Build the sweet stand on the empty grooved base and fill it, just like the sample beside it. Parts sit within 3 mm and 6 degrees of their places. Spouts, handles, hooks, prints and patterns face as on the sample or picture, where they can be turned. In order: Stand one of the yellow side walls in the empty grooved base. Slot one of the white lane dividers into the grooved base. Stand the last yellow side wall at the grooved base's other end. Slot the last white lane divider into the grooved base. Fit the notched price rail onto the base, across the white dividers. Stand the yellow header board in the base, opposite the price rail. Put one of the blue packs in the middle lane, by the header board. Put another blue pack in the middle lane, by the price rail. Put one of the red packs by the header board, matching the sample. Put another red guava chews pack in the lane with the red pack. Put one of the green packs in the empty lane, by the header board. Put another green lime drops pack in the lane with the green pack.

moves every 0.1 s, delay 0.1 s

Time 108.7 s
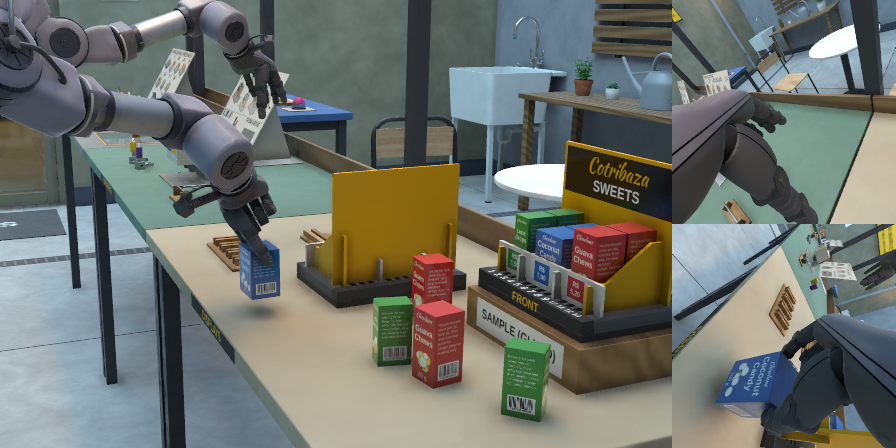C515 R472591563542589517473494596036t514509624i523576625m505543568r489540560l473538555e406517481 L467553705520597512474517405096t515512623i526395624m505394625r484394622l460398603e376520640

R514473522500518500500m500500497r500501497l500501498
R515472524500519500500
R515474524500520500500
R515478524500519500500m500501498r500501499l500501498
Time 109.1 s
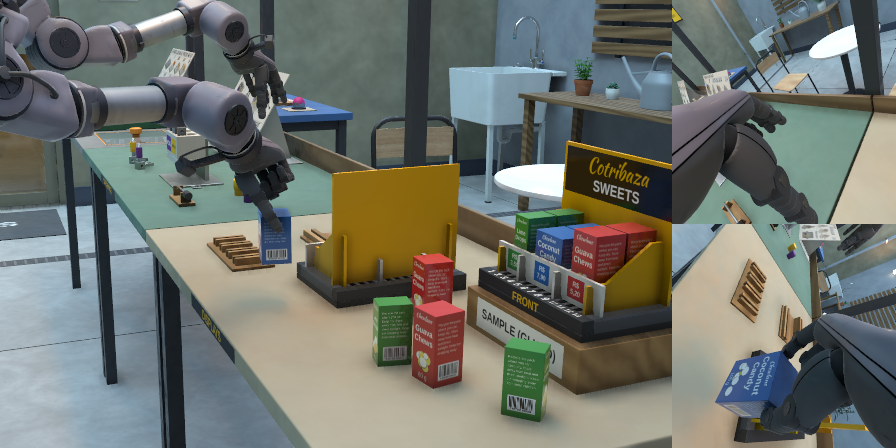C515 R478580572545589506498494600036t514510624i523576626m505544565r488541557l473539553e400525490 L467553705520597512474517405096t515512623i526395624m505394625r484394622l460398603e376520640

R516483524500519499500
R516488524499519499500
R515493523499519500500
R515497523500519500500
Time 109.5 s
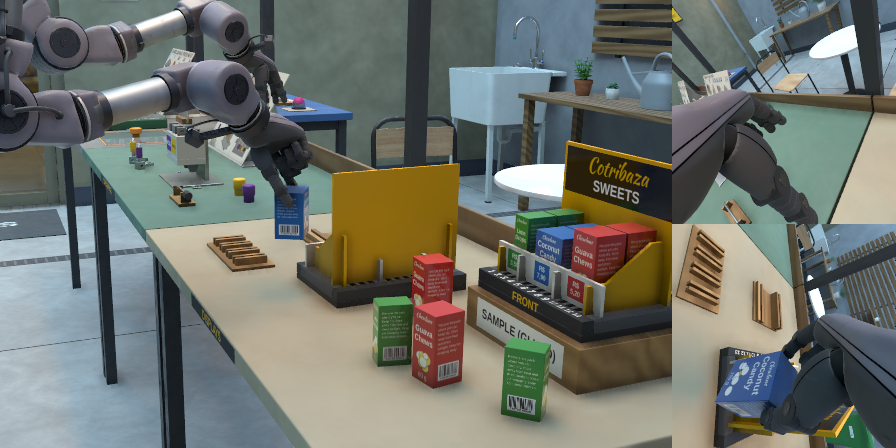C515 R485573581545589493525495597036t514510624i523576626m505545563r488542556l472539551e394535511 L467553705520597512474517405096t515512623i526395624m505394625r484394622l460398603e376520640

R517499524500520500500
R517500523499519499500
R518500522499519499500
R519500520500519500500
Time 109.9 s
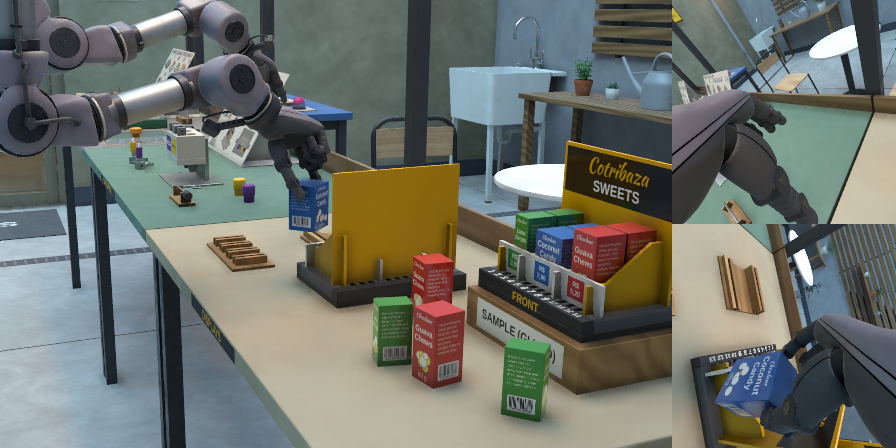C515 R492573590541589481552495586036t514510624i523576626m505545563r488542556l472539551e393539534 L467553705520597512474517405096t515512623i526395624m505394625r484394622l460398603e376520640

R521500518500519500500
R523500515499519499500
R524500513499518499500
R526499512500519500500
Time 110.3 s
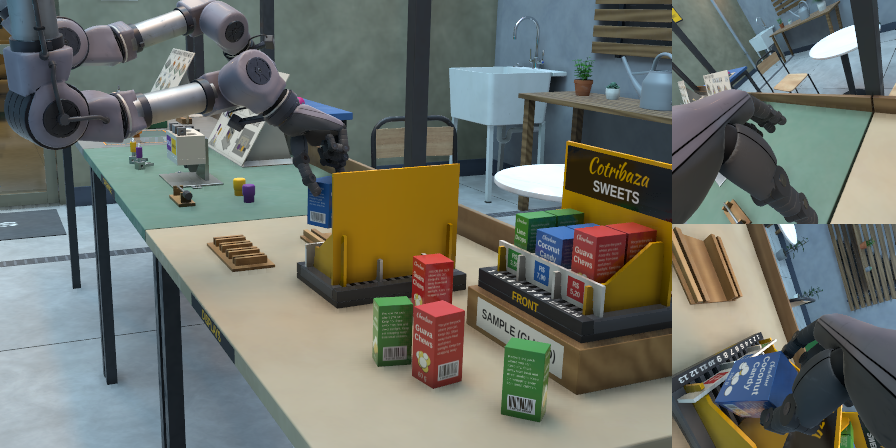C515 R500573597534589470573495568036t514510624i523576626m505545563r488542556l472539551e399538549 L467553705520597512474517405096t515512623i526395624m505394625r484394622l460398603e376520640

R528499511500519500500
R529499510500519500500
R528501509500518499500
R525504508500517499500
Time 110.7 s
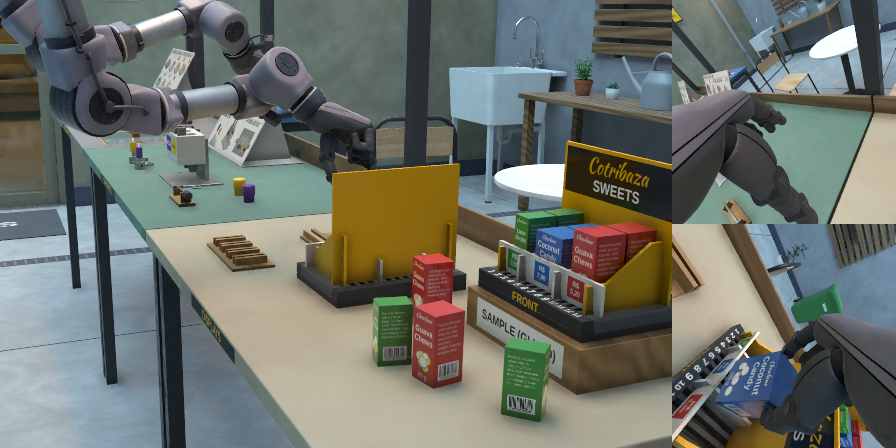C515 R512573601524589462589495545036t514510624i523576626m505545563r488542556l472539551e412535560 L467553705520597512474517405096t515512623i526395624m505394625r484394622l460398603e376520640

R518509506500512500500
R510514503500506500500
R504513500500502500500
R500507499500501500500
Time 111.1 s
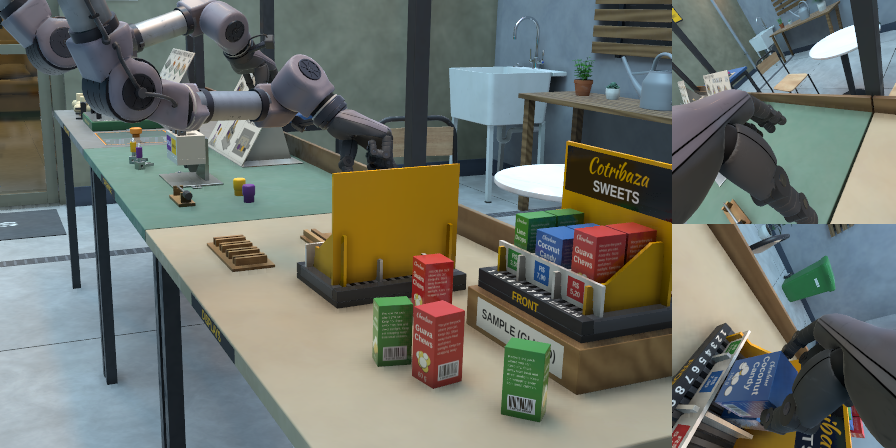C515 R518578602518589458595495531036t515510624i523576626m505545563r488542556l472539551e422531566 L467553705520597512474517405096t515512623i526395624m505394625r484394622l460398603e376520640

R500501500
hold
hold
R502502497501500499500
R504505494501501498500
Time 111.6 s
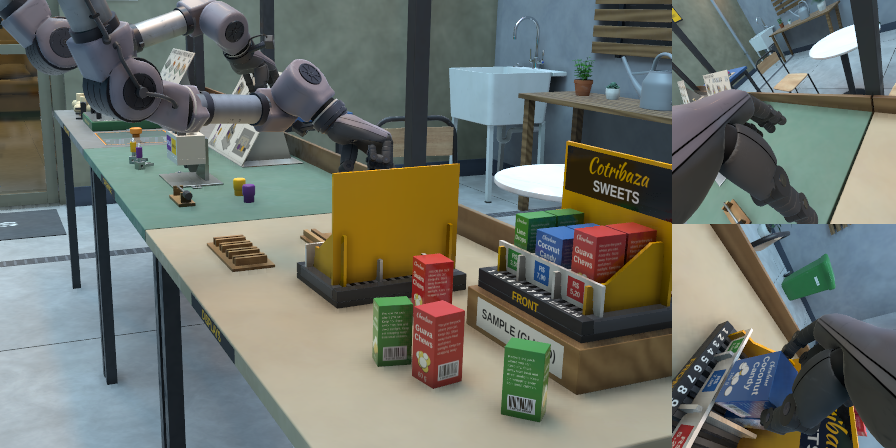C515 R518578602518589458595495531036t514510624i523576626m505545563r488542556l472539551e422531566 L467553705520597512474517405096t515512623i526395624m505394625r484394622l460398603e376520640

R504510494
R502515497500500499500
R501518499
R500519499
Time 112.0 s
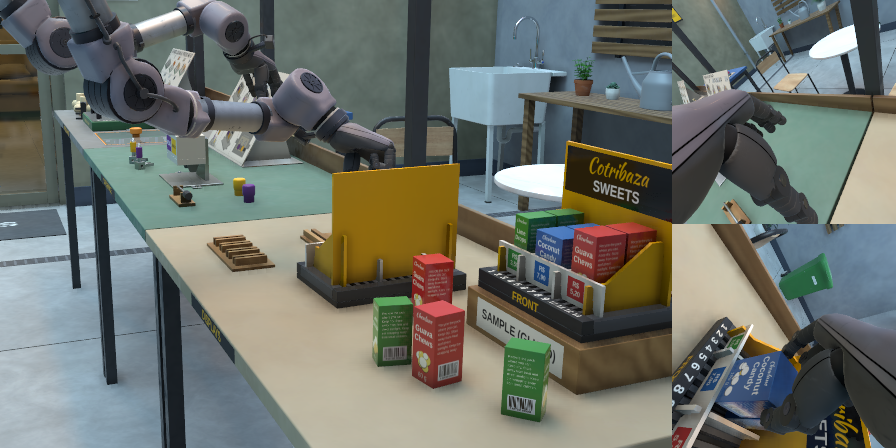C515 R520582600520589459595493530036t514510624i523576626m505545563r488542556l472539551e423531564 L467553705520597512474517405096t515512623i526395624m505394625r484394622l460398603e376520640

R498519500
R498517501t505512500r500501499l500501500
R498515501
R496516501t503512500m500501500
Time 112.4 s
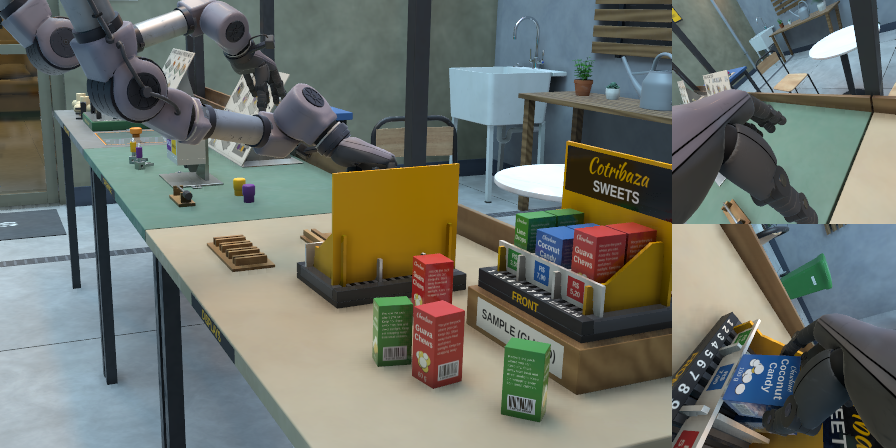C515 R521587600521589459595492530036t512509624i523575625m505544563r488542556l472540551e424531564 L467553705520597512474517405096t515512623i526395624m505394625r484394622l460398603e376520640

R494516500
hold
hold
R495508500499500502500
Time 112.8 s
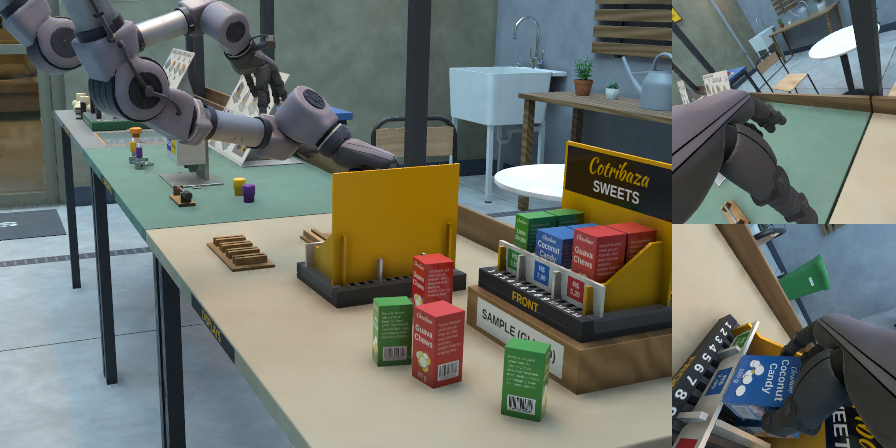C515 R522588600522589460595490530038t512507624i523574625m505545562r488543555l472540551e424531564 L468553705520597512474517405096t515512623i526395624m505394625r484394622l460398603e376520640

R497502499499500501500
R497498500496500499500
R498494502492500497500
R497493505488500495500
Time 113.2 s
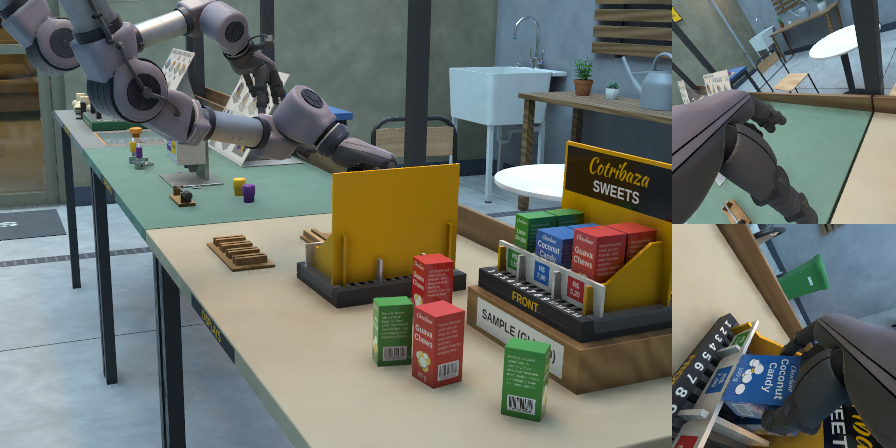C515 R521587600523588458595490529037t513509624i523575625m505545563r488543555l472540551e424531564 L467554705520597512474517405096t515512623i526395624m505394625r484394622l460398603e376520640

R496493506485500493500
R495495506484500493500
R496496505485500493500
R497497504489500495500
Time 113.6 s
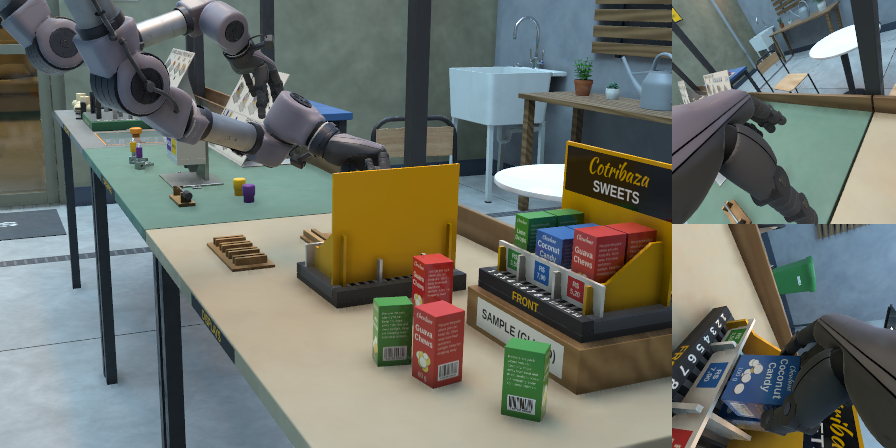C515 R520584601530574440594487532037t514508624i523575625m505545563r488543555l472540551e424529569 L467553705520597512474517405096t515512623i526395624m505394625r484394622l460398603e376520640

R498498503493500497500
R499499501496500499500
Rt500512499i499489498
hold
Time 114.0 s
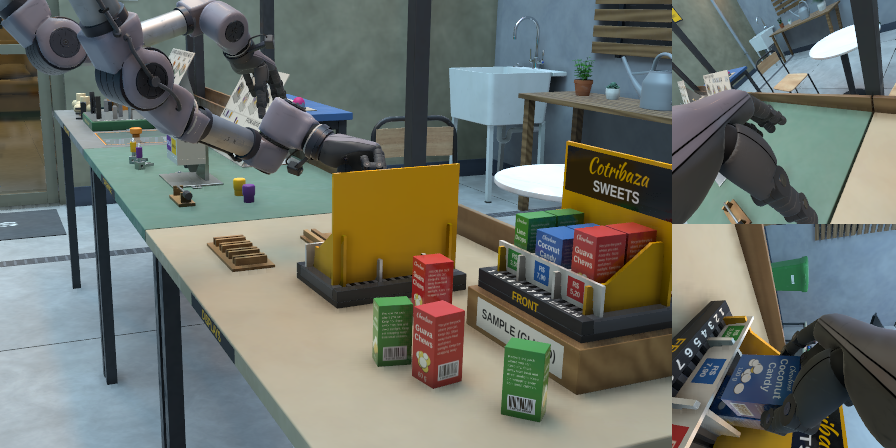C515 R519583602533567433594487533037t514508624i523575625m505545563r488543555l472540551e425527573 L467553705520597512474517405096t515512623i526395624m505394625r484394622l460398603e376520640

hold
R501499498501500501500
R502498497501499502500
R502502497
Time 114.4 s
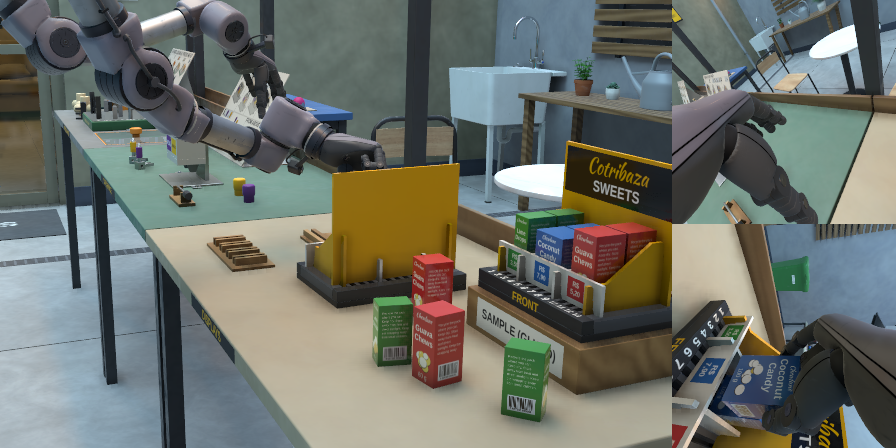C515 R519583602532568434594488533037t512509624i523575625m505545563r488543555l472540551e425528572 L467553705520597512474517405096t515512623i526395624m505394625r484394622l460398603e376520640

R501507499
R500513500
R500517501
R500520501
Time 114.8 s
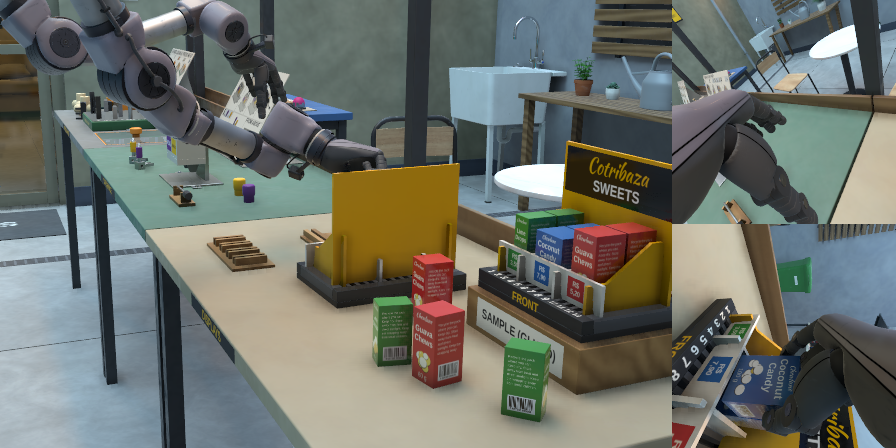C515 R520587601532568434593488534037t512509624i523575625m505545563r488543555l472540551e426527572 L467553705520597512474517405096t515512623i526395624m505394625r484394622l460398603e376520640

R500520501
R500516500
R500512500
R500506500
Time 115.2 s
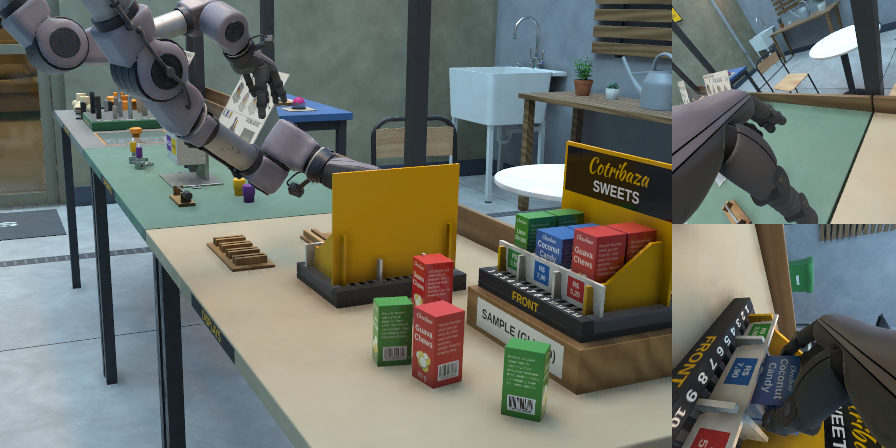C515 R520594601532568434593488534037t512509624i523575625m505545563r488543555l472540551e431525574 L467553705520597512474517405096t515512623i526395624m505394625r484394622l460398603e376520640

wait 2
Rt501506500i500494499
R500500500t500501500i500499500
Rt500499500i500501500
hold
Rt500499500i500501500
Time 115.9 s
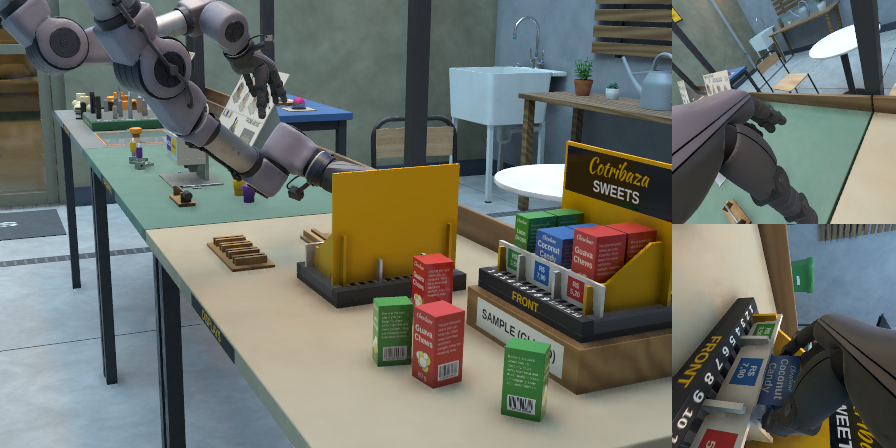C515 R520595601532568434593488534039t512507624i523577626m505545563r488543555l472540551e432524575 L467553705520597512474517405096t515512623i526395624m505394625r484394622l460398603e376520640

Rt500499500i500501500
Rt500495500i500505500m500500501r500500501
Rt502494500i501510500m500499505r500498505l500498504
Rt502497500m500500506r500497506l501497505
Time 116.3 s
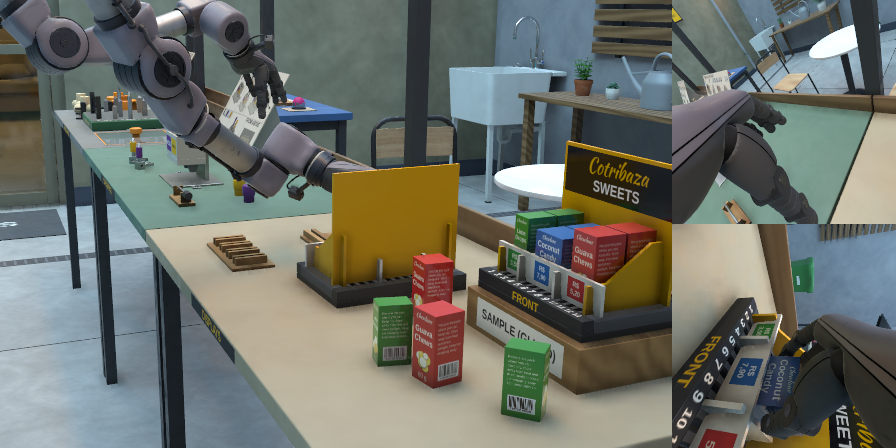C515 R520595601532568434593488534044t512504624i523580626m505545563r488543556l472540551e432524575 L467553705520597512474517405096t515512623i526395624m505394625r484394622l460398603e376520640

Rt502500500m500500506r500497507l501498506
R499498503t501503500i500501500m500500505r500499506l500499505
R496493507t501503500m500499505
R492486512t501503500
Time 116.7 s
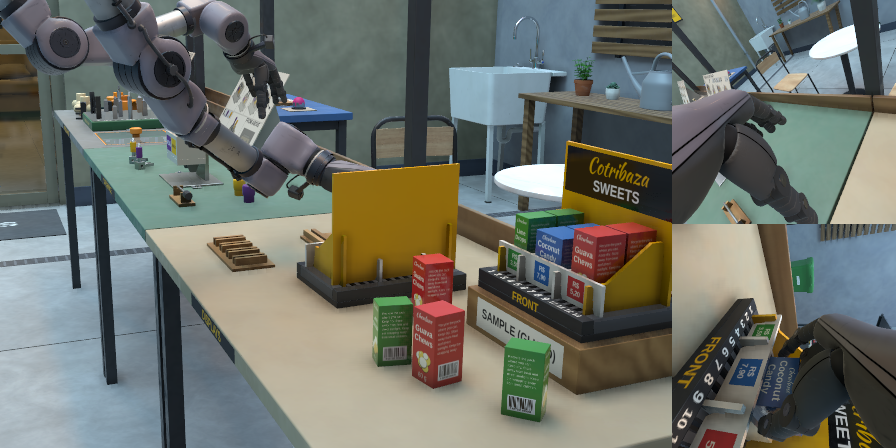C515 R519594602532568434593488534048t514503624i524587626m505545571r489540564l473538558e431524575 L467553705520597512474517405096t515512623i526395624m505394625r484394622l460398603e376520640

R489481515500499500500r500500501
R491474510501497500500m500499501
R495467499501493501500
R499460487502489502500m500500501
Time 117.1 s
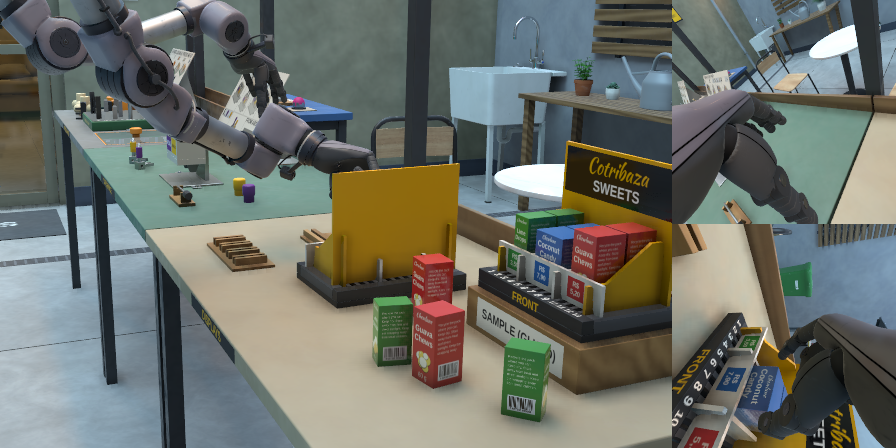C515 R516585607534569436592488536045t515505624i524587626m505544574r489540566l473538559e425527575 L467553705520597512474517405096t515512623i526395624m505394625r484394622l460398603e376520640

R502455480502485502500
R504451476502484502500
R505450475503484502500
R506454475503484502500t500503500i500498500
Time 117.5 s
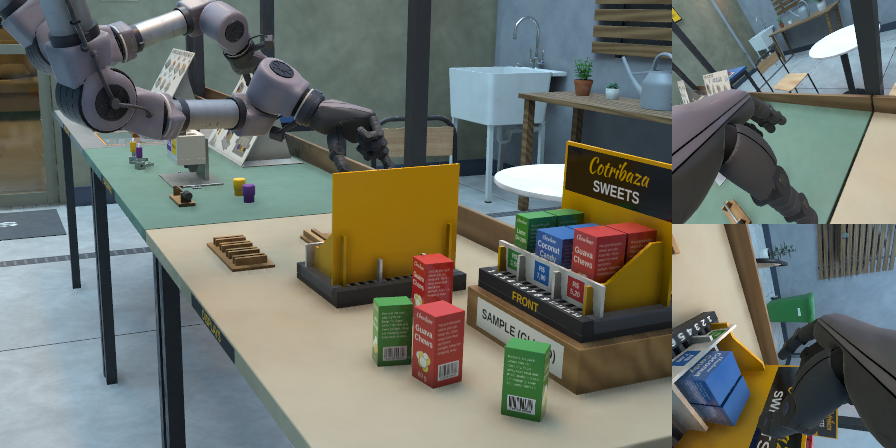C515 R517566599544573448583490555045t515505624i524587626m505544575r489540566l473538559e413534563 L467553705520597512474517405096t515512623i526395624m505394625r484394622l460398603e376520640

R506460474502483502500t500504500i500496500m500500499
R505469473502483503500t500501500i500499500
R505479473502482503500t500501500i500498500
R505489474502482503500i500501500
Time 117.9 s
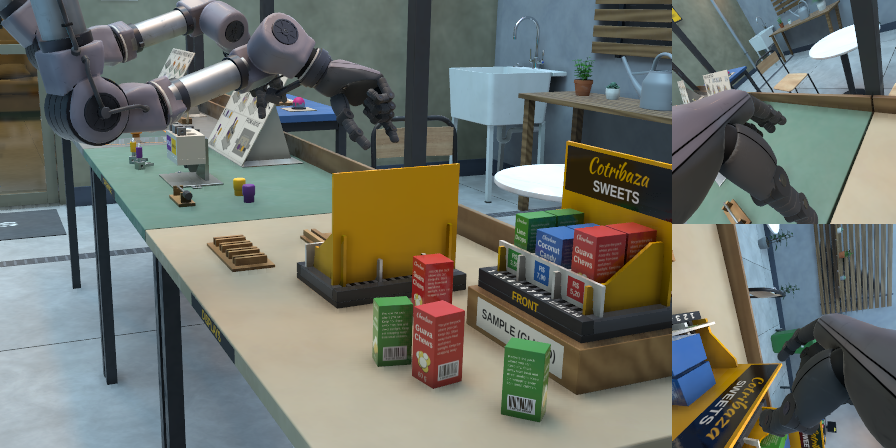C515 R519551588552577463567490574041t515508624i524584626m505544574r489540566l473538559e413537548 L467553705520597512474517405096t515512623i526395624m505394625r484394622l460398603e376520640

R505496474502482504500m500500501
R506499473502482505500
R506500473502482504500
R506502473501482504500
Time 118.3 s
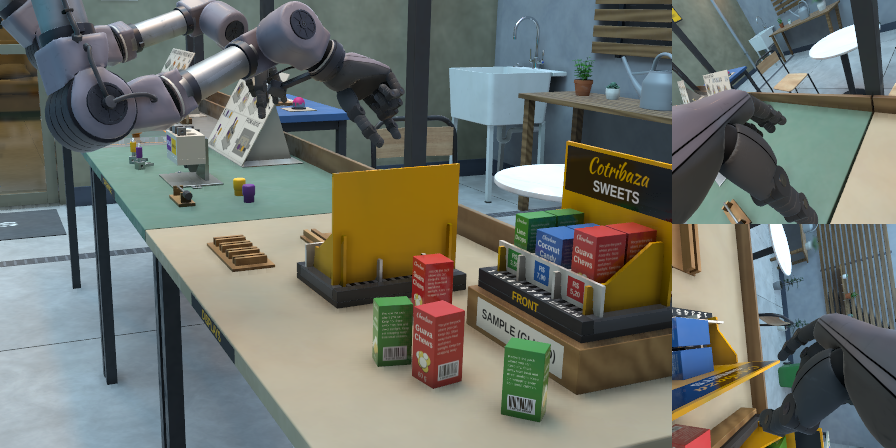C515 R521549578556580479545491589041t515508624i524585626m505544574r489540566l473538559e422535522 L467553705520597512474517405096t515512623i526395624m505394625r484394622l460398603e376520640

R506504474501483505500
R506510474501483505500
R506518474501482505500
R506528474500482505500
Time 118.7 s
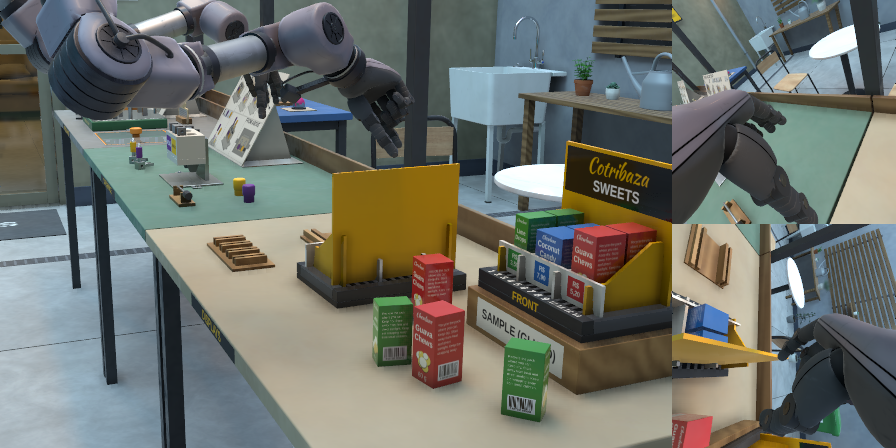C515 R523552567555583494522492597041t515508624i524585626m505544575r489540566l473538559e433519494 L467553705520597512474517405096t515512623i526395624m505394625r484394622l460398603e376520640

R507535473500482505500
R507540473500483505500
R506543473499483505500
R506541476499484505500
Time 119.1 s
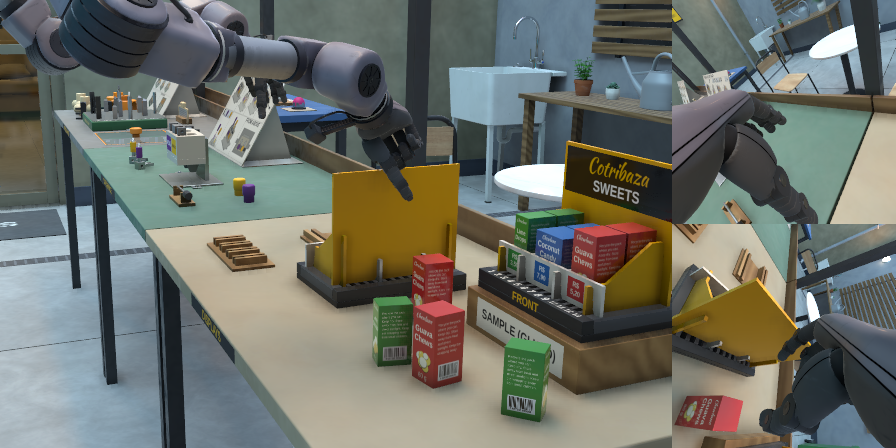C515 R526568556549587507497494600041t515508624i524585626m505544575r489540566l473538559e440507484 L467553705520597512474517405096t515512623i526395624m505394625r484394622l460398603e376520640

R507537482500486504500
R507530489500489503500
R506522497
R504514501500498500500
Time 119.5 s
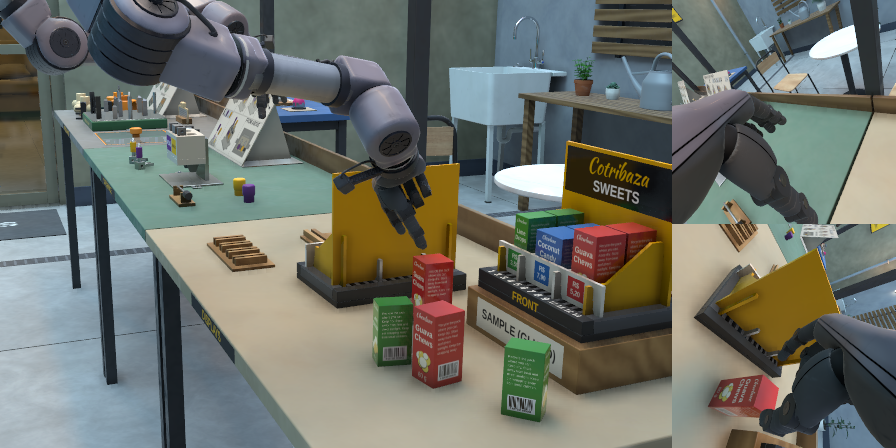C515 R529582550543589515479494598041t515508624i524585626m505544575r489540566l473538559e445509491 L467553705520597512474517405096t515512623i526395624m505394625r484394622l460398603e376520640

hold
hold
hold
R503506501t500503500i500497500
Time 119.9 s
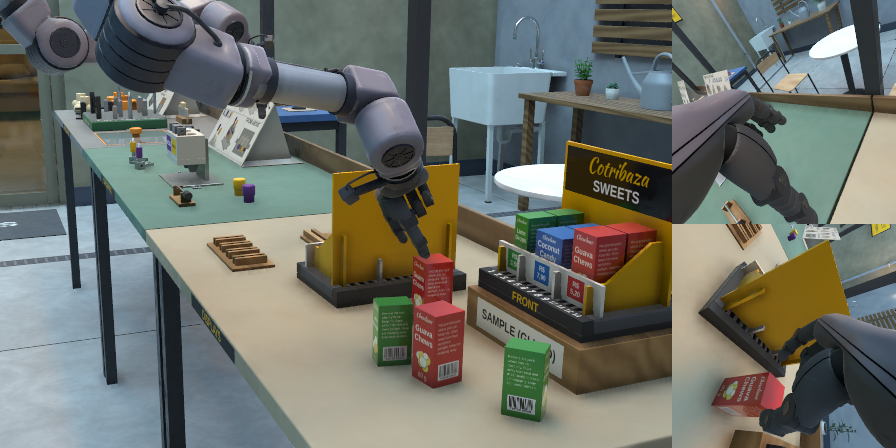C515 R530585550543589515479494597041t515508624i524585626m505544575r489540566l473538559e446512494 L467553705520597512474517405096t515512623i526395624m505394625r484394622l460398603e376520640

R506512502t500502500m500500499
R508516504500500501500t500507500i499493500m500500498r500500499l500500499
R509517504t500501500i500498500m500499500r500500501l500500501
R508516503499500500500t500501500i500498500m500500501r500500501
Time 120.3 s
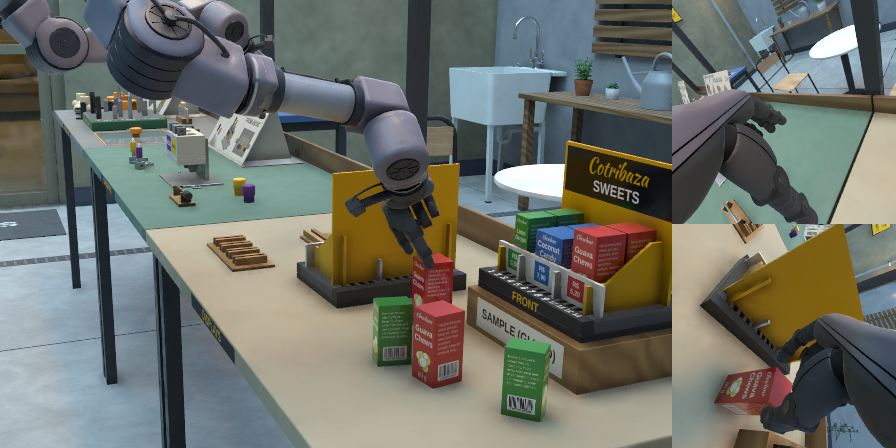C515 R532590551542589516479493597035t515512624i523580626m505544573r489540565l473538559e448514500 L467553705520597512474517405096t515512623i526395624m505394625r484394622l460398603e376520640

R506513503i500501500m500500501r500500501l500500501
R503507502
hold
hold
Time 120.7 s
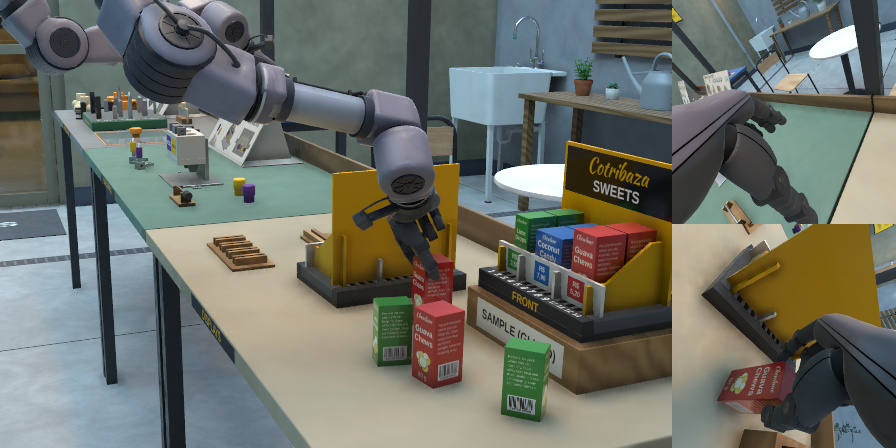C515 R534594552543589515479494597035t515512624i523580626m505544574r489540566l473538560e450516508 L467553705520597512474517405096t515512623i526395624m505394625r484394622l460398603e376520640

Rt500502500i500498500
Rt500505500i500495500
hold
Rt500505500i500495500
Rt500504500i500495500
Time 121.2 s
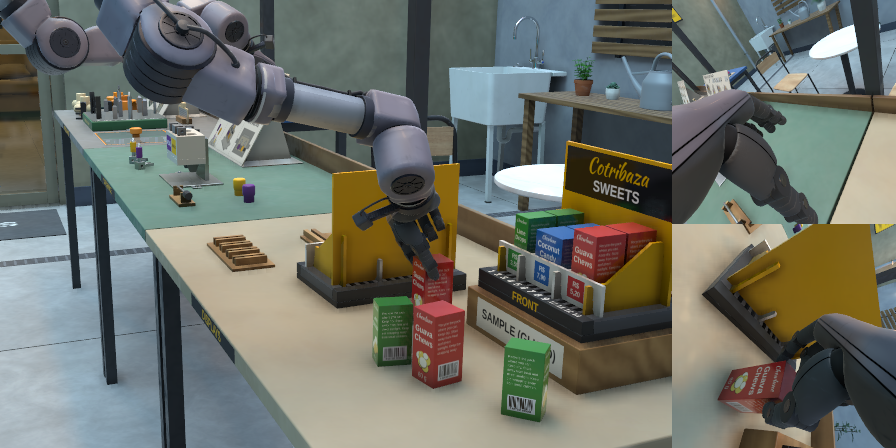C515 R534594552543589515479494598029t515516624i523576626m505544574r489540566l473538560e450516508 L467553705520597512474517405096t515512623i526395624m505394625r484394622l460398603e376520640

Ri500495500
Rt500501500i500498500
Rt501506500i500494499m500500498r500500498l500500498
Rt501511499i499490498m500500497r500500497
Rt501511498m500500497l500500497
R500499500t501513498i499487497m500500497r500500497
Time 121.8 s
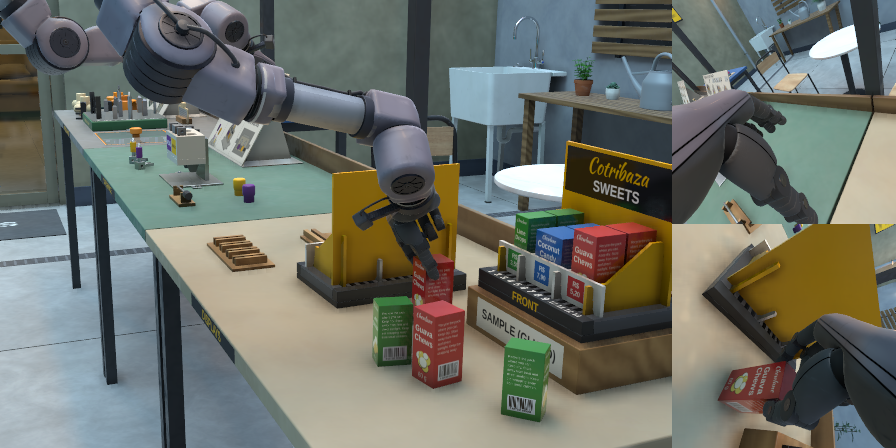C515 R534594552543589515479494598026t515518625i523573626m505544573r489540565l473538558e450516508 L467553705520597512474517405096t515512623i526395624m505394625r484394622l460398603e376520640

R500492500m500500497r500500497l500500498
R500484500m500500497l500500498
R500476501500502500500m500500497r500500497l500500498
R498470504500504500500
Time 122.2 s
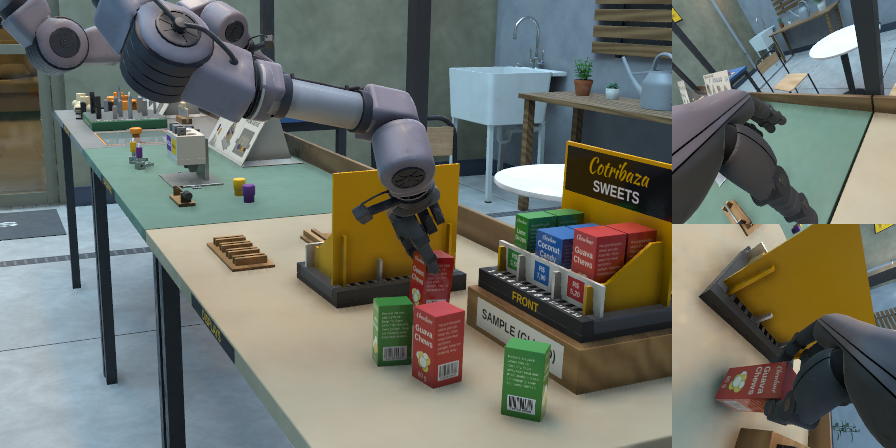C515 R534591552543589515479494598025t514519624i523573626m505544569r489540561l473538556e450515505 L467553705520597512474517405096t515512623i526395624m505394625r484394622l460398603e376520640

R495461507500507500500m500500497r500501497l500501498
R493453509500510500500
R492448511501512500500m500500497r500501498l500501498
R492447513501512500500
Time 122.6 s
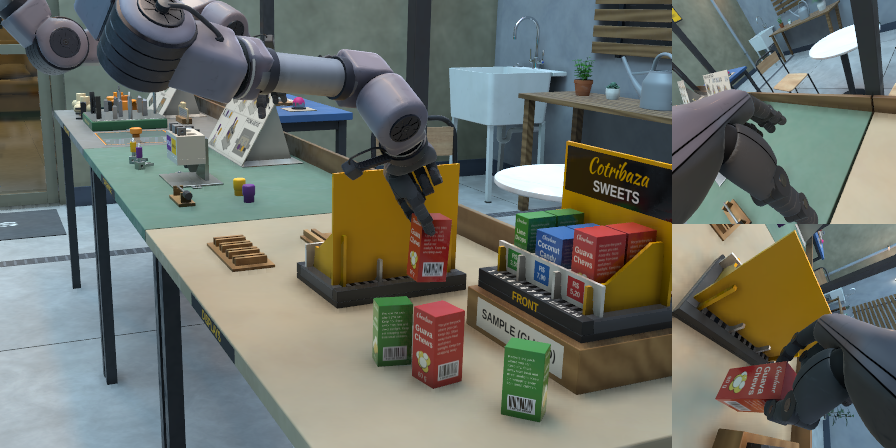C515 R532575554544589510488495599025t514519624i523572626m505544566r488541558l473538554e446510493 L467553705520597512474517405096t515512623i526395624m505394625r484394622l460398603e376520640

R491448514501512500500t502512498m500501498r500501498l500501498
R491447514501513500500
R490450515501515500500
R489452517501517500500
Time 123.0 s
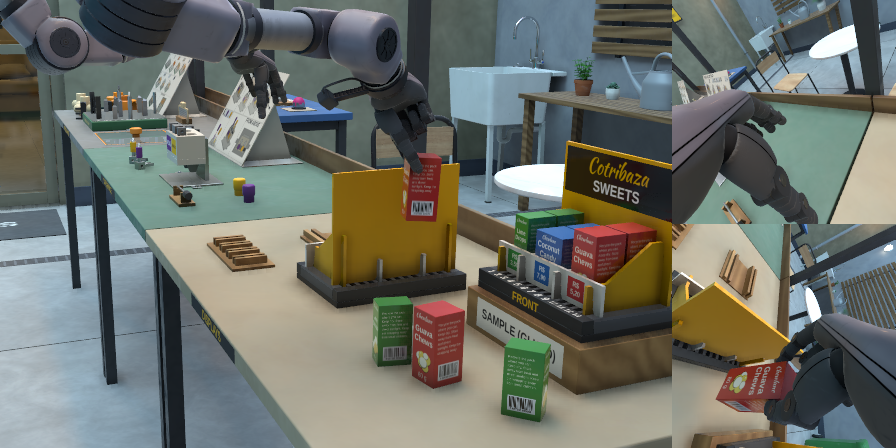C515 R529553559545589502506494600025t514519624i523572626m505545563r488542556l472539552e446500482 L467553705520597512474517405096t515512623i526395624m505394625r484394622l460398603e376520640

R488461518501519500500
R488471518500519500500
R488481518500519500500
R488488519500519500500
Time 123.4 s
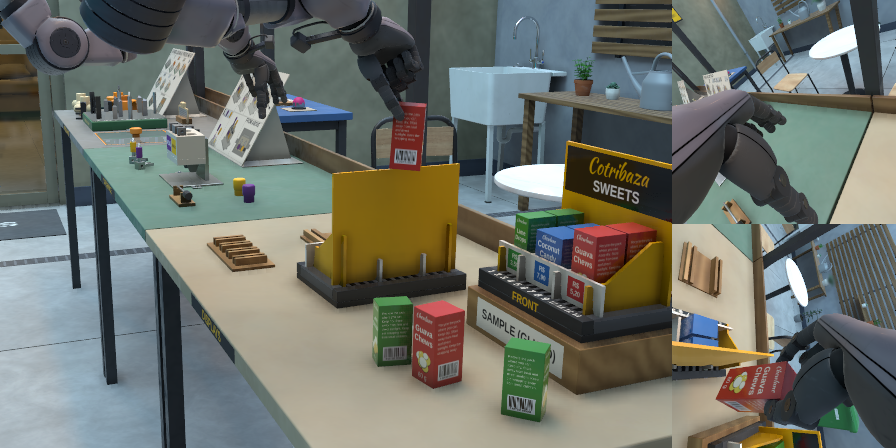C515 R524537566544589491531494595025t514519624i523572626m505545563r488542556l472539551e446503484 L467553705520597512474517405096t515512623i526395624m505394625r484394622l460398603e376520640

R488494518500520500500
R488497518500519500500
R488499518500519500500
R488499519499519500500
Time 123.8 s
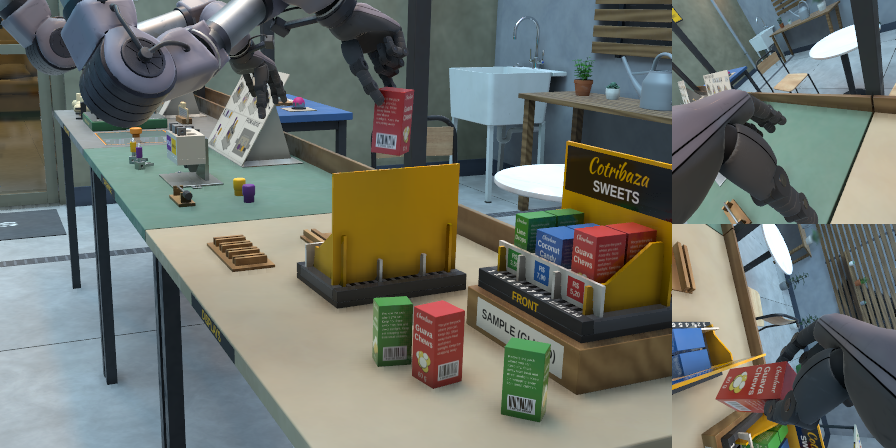C515 R519533573540589480556493583025t514519624i523572626m505545563r488542556l472539551e437525509 L467553705520597512474517405096t515512623i526395624m505394625r484394622l460398603e376520640

R487499520499519500500
R487499519499519500500
R488501519499519501500
R488503519499518501500
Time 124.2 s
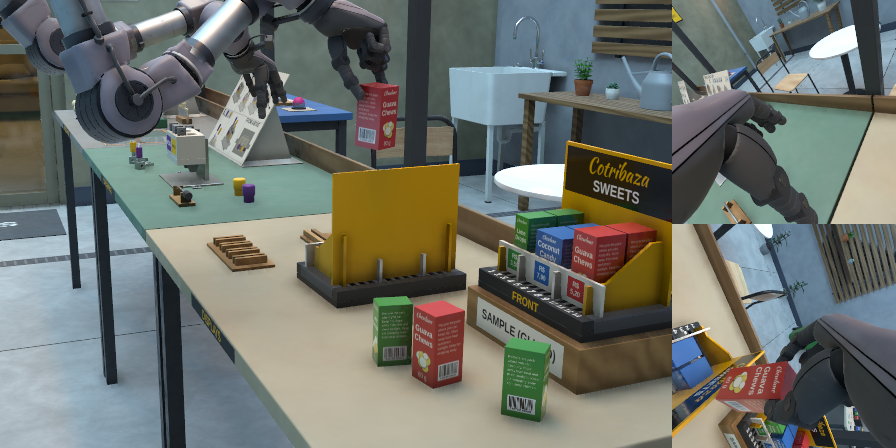C515 R514532580534589470576493564025t514519624i523572626m505545563r488542556l472539551e426535539 L467553705520597512474517405096t515512623i526395624m505394625r484394622l460398603e376520640

R488511519499518500500
R488523518499518500500t503513498r500501500l500501499
R491537514499514500500
R494547510499510500500
